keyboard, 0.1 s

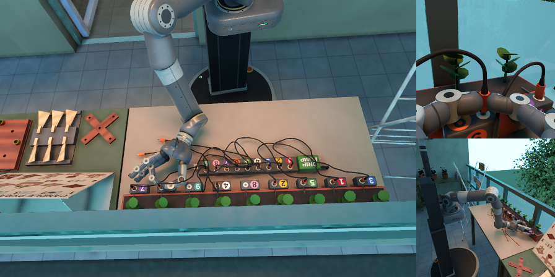R -227 902 237, -42 3 -91, -91 0 42, 3, tips 0 -16 158, 30 94 177, 0 11 161, -30 95 176. Base. Camera 1009, -6 91 41, 100 7 0

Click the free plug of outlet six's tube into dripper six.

> d1 f3 x3 thumb 0 2 -1 middle 0 -3 -3
